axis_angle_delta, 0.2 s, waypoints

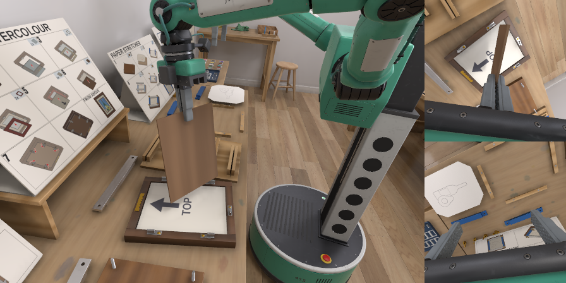R 578 9 1109, 0 0 -100, 0 100 0, 110. L 462 589 1054, -20 10 -97, -87 43 22, 3. Base. Camera 253 1063 1316, 24 -81 -54, -94 -33 7

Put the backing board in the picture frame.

right position: 0.0 0.0 0.0; rotation: 0.42 -0.91 -0.04 0.1
left position: -3.4 2.5 -1.4; rotation: 0.03 0.10 0.99 23.0; gripper: 0.2
base: 0.0 -0.1 0.0
